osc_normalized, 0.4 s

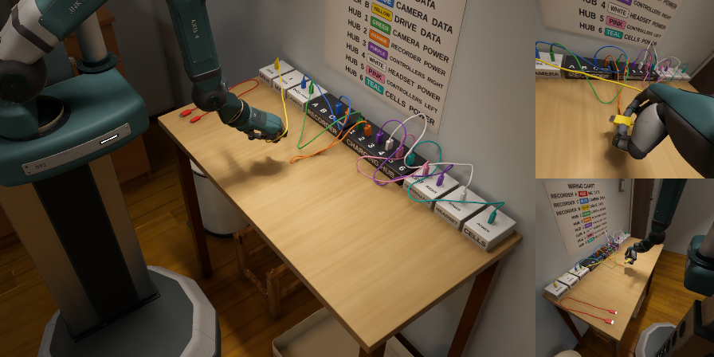R 132 473 77, -31 19 -93, 63 77 -5, 5, tips 17 32 107, 18 60 108, 6 45 62. Base. Camera 1002 -56 897, -63 38 -68, 56 83 -5

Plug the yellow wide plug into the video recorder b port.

[0.024, 0.065, 0.030, 0.298, 0.197, -0.280, 1.00, 0.004, 0.012, -0.002, 0.001, -0.010, 0.000, 0.000, 0.000, 0.000, 0.000, 0.000, 0.000]
